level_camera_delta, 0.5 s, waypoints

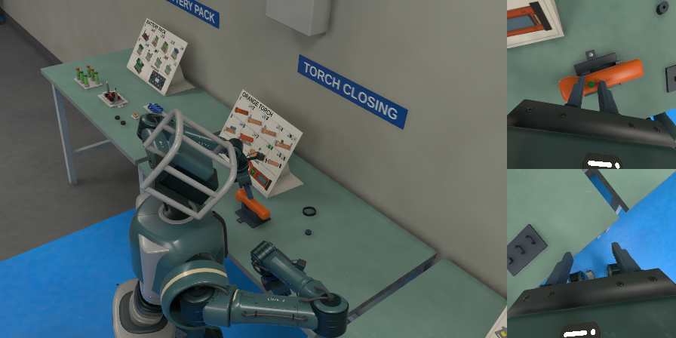R 170 1247 1107, 41 91 8, 19 0 -98, 72. L 50 1248 1612, 30 95 0, 15 -4 -99, 25. Base. Camera 1339, 3 58 82, 100 -5 0

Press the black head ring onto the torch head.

R500500500 L529466500511518507554 B500500500
